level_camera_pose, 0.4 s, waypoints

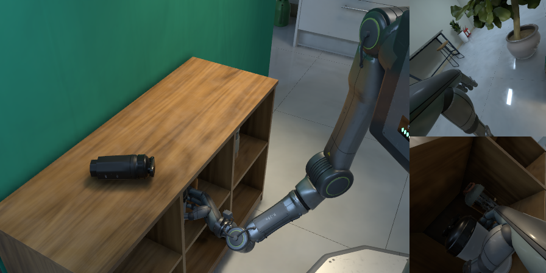R -95 1010 969, -100 0 10, 10 -1 99, 86, tips 18 2 148, 25 106 149, 5 105 149, -15 103 145, -33 102 130. L -83 652 213, 0 100 0, 97 0 26, 114, tips 18 13 147, 25 -124 148, 5 -125 149, -15 -125 145, -33 -123 122. Camera 1451, 0 61 79, 100 0 0
R476752492400500510510499599086t500500500i500500500m500500500r500500500l500500500 L479663303500600500597500526114t500500500i500500500m500500500r500500500l500500500

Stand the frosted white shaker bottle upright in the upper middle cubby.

R479752492400500510510499599096t500495500i500507500m500509500r500511500l500514497
